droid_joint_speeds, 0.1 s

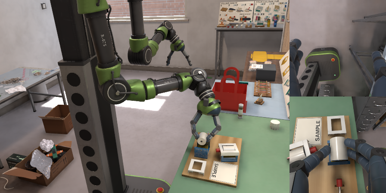R joints -35 -3 93 -52 -84 -153, 418 -170 88, -13 -67 -73, -99 11 8, 25, tips 0 -20 145, 12 20 146, -12 22 146. L joints 79 -8 116 42 -97 99, 224 548 140, 4 10 -99, 99 -17 3, 126, tips 0 75 145, 12 -74 147, -12 -74 147. Torso joints 729. Base. Camera 457 -997 648, -27 87 -42, 96 26 -8

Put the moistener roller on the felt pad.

[0.03, 0.01, -0.07, 0.00, 0.06, 0.03, 0.92, 0.000, 0.000, 0.000, 0.000, 0.000, 0.000, 0.000, 0.000, 0.000, 0.00, 0.00, 0.00, 0.00, 0.00, 0.00, 0.00, 0.000, 0.000, 0.000, 0.000, 0.000, 0.000, 0.000, 0.000, 0.000, 0.000, 0.000, 0.000, 0.00]
